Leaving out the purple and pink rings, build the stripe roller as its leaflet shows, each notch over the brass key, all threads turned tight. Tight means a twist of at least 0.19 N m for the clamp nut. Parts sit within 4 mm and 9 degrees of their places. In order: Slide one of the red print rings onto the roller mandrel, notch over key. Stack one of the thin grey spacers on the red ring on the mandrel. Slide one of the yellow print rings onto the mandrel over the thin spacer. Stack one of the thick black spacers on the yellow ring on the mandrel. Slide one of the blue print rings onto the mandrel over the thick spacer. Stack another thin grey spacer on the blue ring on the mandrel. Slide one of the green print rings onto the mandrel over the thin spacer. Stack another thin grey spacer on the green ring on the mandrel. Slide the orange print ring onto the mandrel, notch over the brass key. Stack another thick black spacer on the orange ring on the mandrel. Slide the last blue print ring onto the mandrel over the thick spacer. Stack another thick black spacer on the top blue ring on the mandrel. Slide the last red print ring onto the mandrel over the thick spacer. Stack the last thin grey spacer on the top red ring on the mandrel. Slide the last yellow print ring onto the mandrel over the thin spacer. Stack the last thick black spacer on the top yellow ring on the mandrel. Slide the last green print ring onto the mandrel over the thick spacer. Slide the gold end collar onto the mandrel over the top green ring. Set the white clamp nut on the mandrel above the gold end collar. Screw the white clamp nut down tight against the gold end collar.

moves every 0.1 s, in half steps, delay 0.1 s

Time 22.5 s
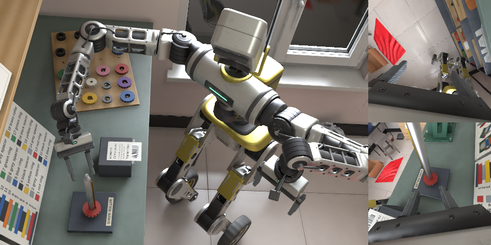C551 R448802432530570436410500457049e446750534 L585761397500600500428500569110e652731405

R475466600500512500500
R481472602502512499500e529496603
R486482604502512499500e537502602
R491492606500512500500
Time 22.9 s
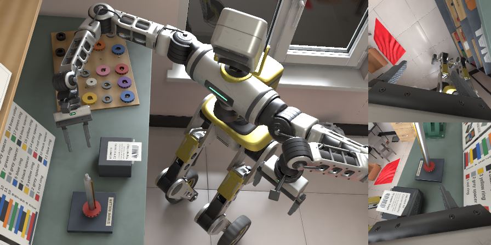C551 R443794454524571433406500466049e450748557 L585761397500600500428500570110e652731405

R496504608500512500500
R500508607500512500500
R506514606502510499500
R508518605502510499500e577532578
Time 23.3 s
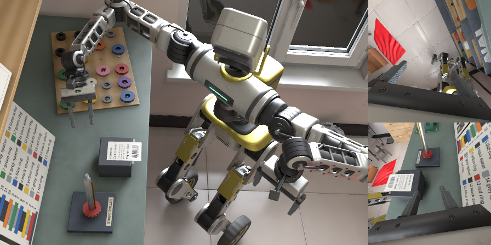C551 R442795477517570431403499475049e462752578 L585761397500600500428500570110e652731405

R510522605500510500500e584538573
R512526604499510498500e586532563
R514530603501510497500e589524555
R514532603502510499500
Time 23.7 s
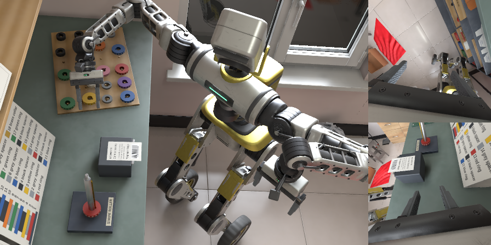C551 R445800499513570430402500482049e479759594 L585761397500600500428500569110e652731405

R516532602500508500500
R518532603500508500500
R516534604502510499500e588516523
R515534600502510499500e583516516
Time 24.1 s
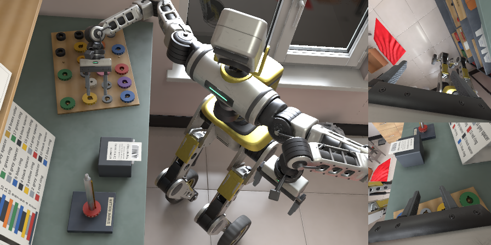C551 R448807522507570429401500489049e500762603 L585761397500600500428500569110e652731405

R514530594500508500500e569510509
R513528586500508500500e559506505
R510522570502506499500e545506503
R509516551502504499500
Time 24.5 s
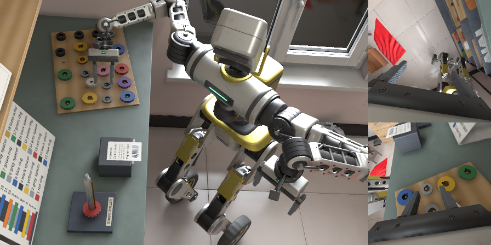C551 R451814542503570429400500496049e518765605 L585761397500600500428500570110e652731405

R505512533500504500500
R503508523
R502504514
R501502508
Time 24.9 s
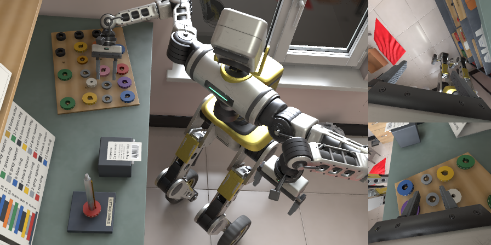C551 R452815548501570429400500498049e521766605 L585761397500600500428500570110e652731405

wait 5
R499500498
hold
hold
hold
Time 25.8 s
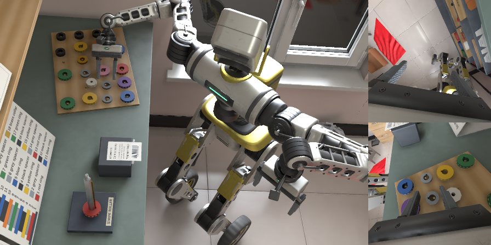C551 R452816548501570429400500498049e521766605 L585761397500600500428500569110e652731405

R497514499e492492501
R497530497502500499500e486480504
R498538496
R500536500
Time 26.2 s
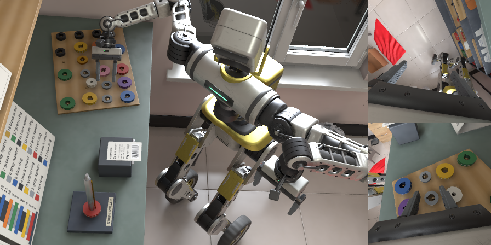C551 R452820548502571429400501498049e519764605 L585761397500600500428500569110e652731405

R500526500
R500516500
R500508500
hold
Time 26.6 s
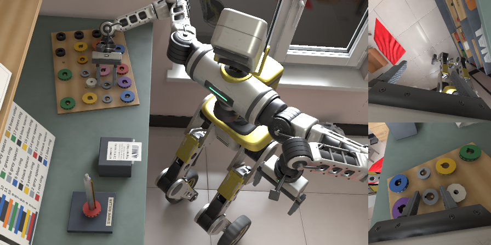C551 R452825548502571429400500498049e518765605 L585761397500600500428500569110e652731405

hold
R500500500500500500460
R500500500500500500460
R500500500500500500460
hold
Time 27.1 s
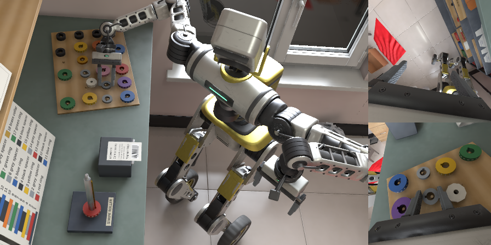C551 R452825548502571429400500498039e518765605 L585761397500600500428500569110e652731405

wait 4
R499476498
R501450491
R502432464
R501430436e490482502
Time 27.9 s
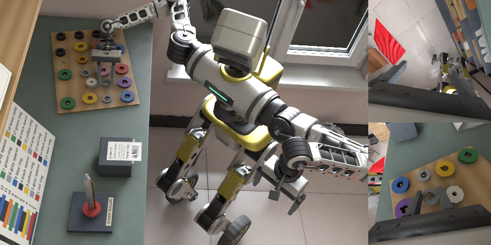C551 R452820547502571430400500498039e518763606 L585761397500600500428500570110e652731405

R501438412e474486500
R502448403e460488498
R502454399e445488493
R501456397498498501500
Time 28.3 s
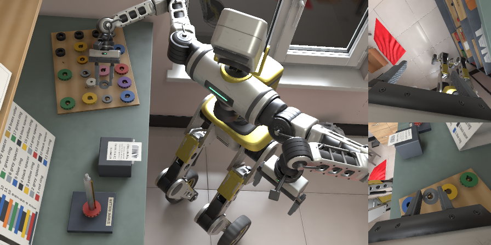C551 R452805528502571430400500498038e510758605 L585761397500600500428500569110e652731405

R503458396
R503458396
R501458397
R501458397
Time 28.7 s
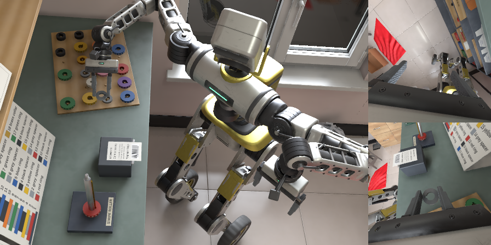C551 R453796505502571430400500497038e493754601 L585761397500600500428500569110e652731405

R501458397500498500500
R502458399
R502458399
R501458397
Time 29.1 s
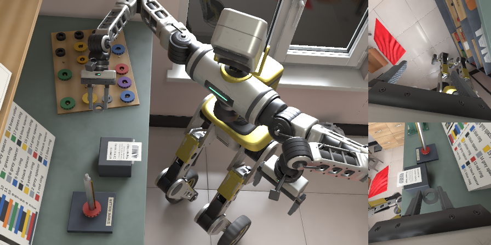C551 R453789486503571430400500495039e477753592 L585761397500600500428500569110e652731405

R501458397
R501458397
R502456399498498501500e437484403
R502456399e447476401
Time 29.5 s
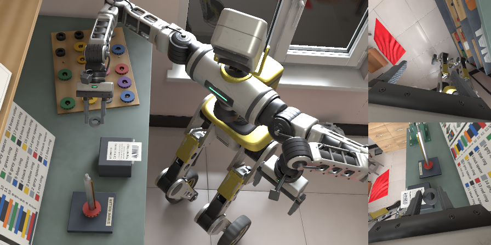C551 R454780464503571430400500496039e459751574 L585761397500600500428500570110e652731405

R503458396
R503460396500500500500
R503460396
R501464397
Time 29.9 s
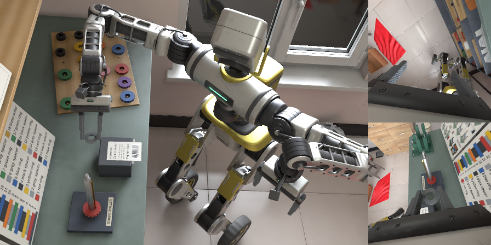C551 R454771442504571430400500494039e449746551 L585761397500600500428500569110e652731405

R501474402
R502482408498498501500
R503494425
R502504445
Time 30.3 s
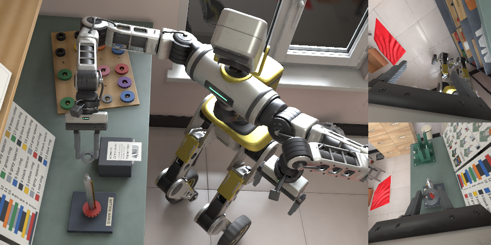C551 R455764419505571430400500493039e447742526 L585761397500600500428500569110e652731405

R499508463e504492470
R499504477e504492479
R499502487
R501502493
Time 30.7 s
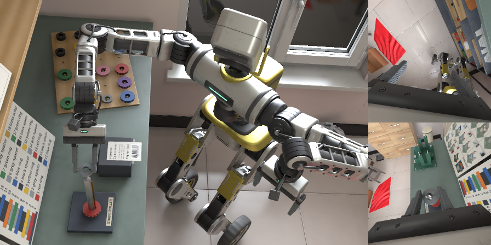C551 R455766412504571430400500494039e448741521 L585761397500600500428500570110e652731405

L500500500
R499500498
hold
hold
R504508498
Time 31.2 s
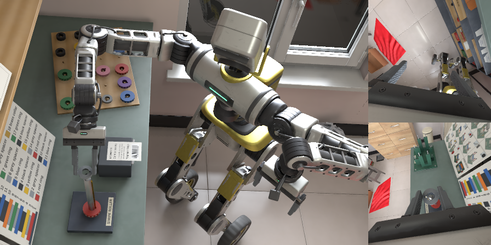C551 R455766411505571430400500493039e448741520 L585761397500600500428500569110e652731405

R506518498
R503530497
R502536499
R500536500
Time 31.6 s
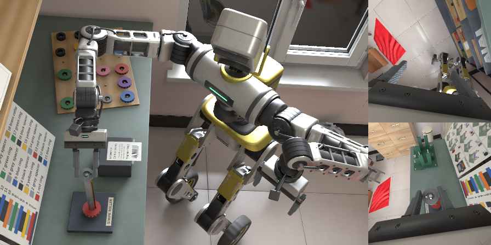C551 R456770410505571430400500494039e447743520 L585761397500600500428500569110e652731405

R500530500
R500524500
R500520500
hold
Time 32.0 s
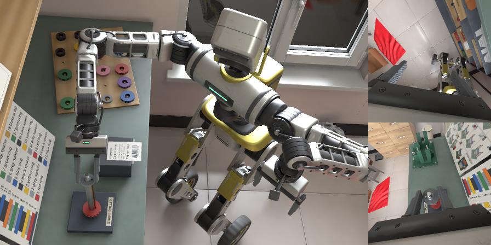C551 R456777410505571430400500493039e447746520 L585761397500600500428500569110e652731405

R500502500
hold
hold
R500526500
R500556500
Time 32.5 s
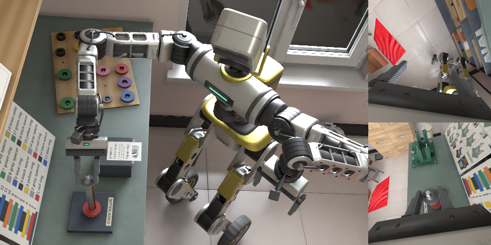C551 R456777410505571430400500494039e447746521 L585761397500600500428500569110e652731405

R500586500
R500600500
R501608502
R501608502e502540499
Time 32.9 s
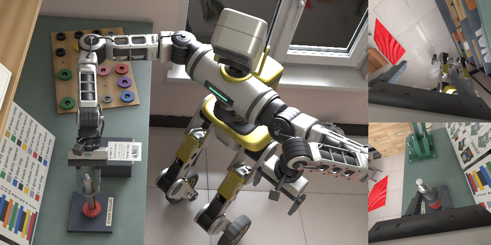C551 R456796410505571430400500493039e447756521 L585761397500600500428500569110e652731405

R500592500
R500574500
R500550500
R501530502500500500511
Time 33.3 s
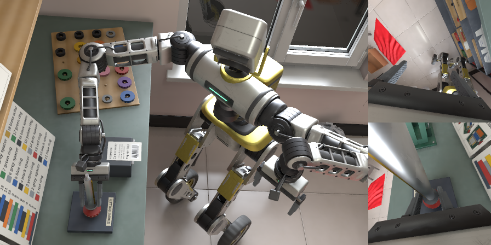C551 R456813410505571430400500493039e447761520 L585761397500600500428500569110e652731405

R501514502
hold
hold
hold
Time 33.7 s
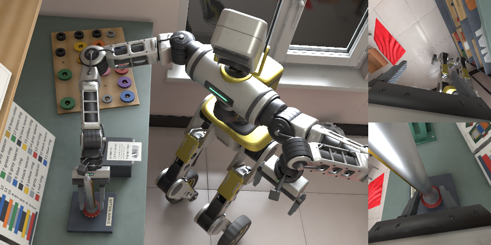C551 R456818410505571429400500493050e448763520 L585761397500600500428500569110e652731405

hold
R497488523
R495478550500500500516
R491466576
R489458590500502500500
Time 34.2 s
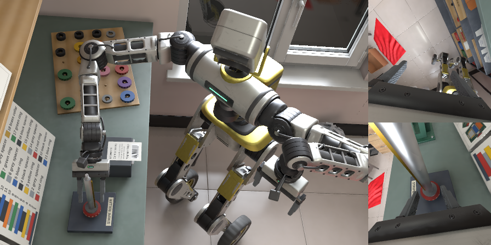C551 R455814417505571429400500494065e447762525 L585761397500600500428500569110e652731405

R483450597500506500500
R476448597500508500500
R469448596500510500500e519470599
R467446595501512497500
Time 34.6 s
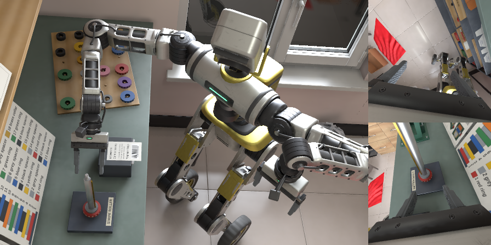C551 R451804438501571429400500498066e447757546 L585761397500600500428500569110e652731405

R466444593501512497500
R466446593500512500500
R465448596500512500500
R466450597502514499500
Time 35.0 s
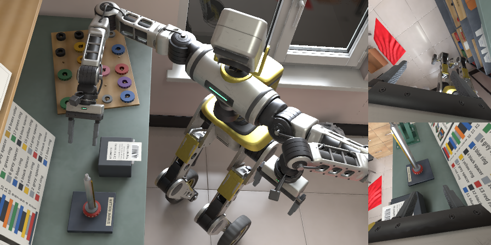C551 R443791460494570429400500509066e457752571 L585761397500600500428500570110e652731405

R467456599502514499500
R467464601500514500500
R469474605500514500500
R472484608500514500500e575508563
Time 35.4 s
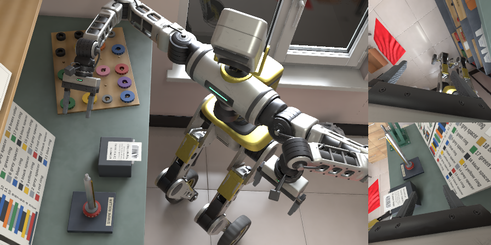C551 R437784479487571430402500518066e467752583 L585761397500600500428500569110e652731405

R473492610500514500500e577514558
R474500611500514500500e579516551
R476508611502514499500e575514542
R479514609502514499500e575512537
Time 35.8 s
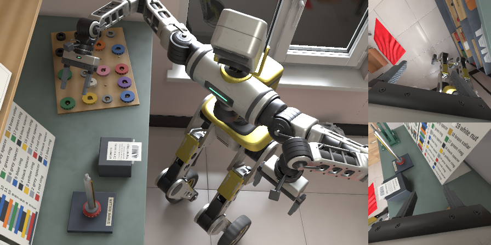C551 R431782503480570432404500528066e483755596 L585761397500600500428500569110e652731405

R479520609500514500500e574514531
R482524610500514500500e572516526
R482526610500514500500e562514517
R483532607502514499500e556516513
